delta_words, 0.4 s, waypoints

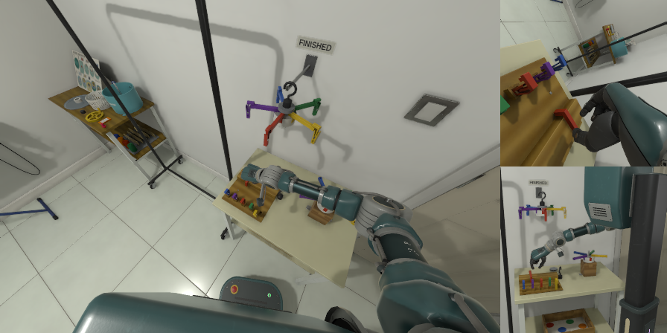R 4 687 438, 12 90 42, -93 -4 36, 12, tips 15 28 124, 15 66 125, 6 43 74, -10 40 66, -21 39 59. Base. Camera 787, 0 80 60, 100 0 0

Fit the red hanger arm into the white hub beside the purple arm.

R left 20 down 34 away 30 tipaway 4 cw 12 tipright 2 open 1t500499500i500500499m500500500r500500500l500500500 B500500500
